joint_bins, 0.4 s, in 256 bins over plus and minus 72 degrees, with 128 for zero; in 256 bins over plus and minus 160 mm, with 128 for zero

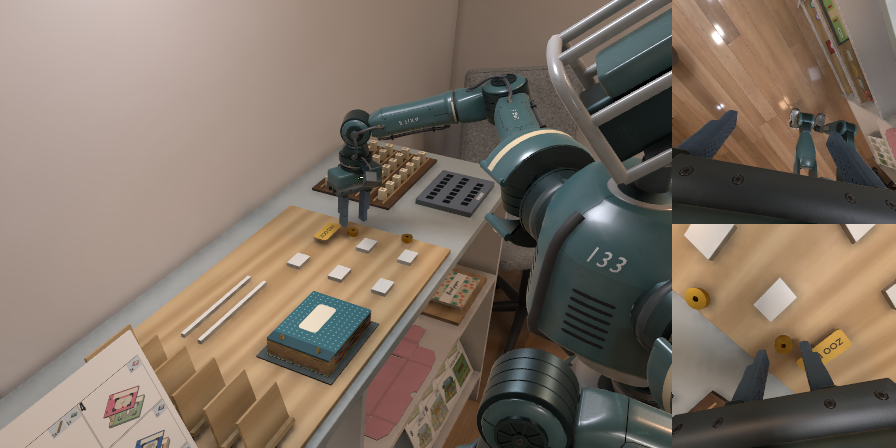R joints 78 114 -96 91 -85 73 -130, 196 -655 57, 0 0 -100, 96 28 0, 39. L joints 140 67 -123 109 -69 97 -142, 393 339 265, 0 0 -100, 0 -100 0, 110. Torso joints 355. Base. Camera 633 662 827, -25 -83 -49, -96 28 2

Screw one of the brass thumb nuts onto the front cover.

127 127 124 127 128 124 128 91 128 128 128 128 128 128 128 255 128 128 128 128
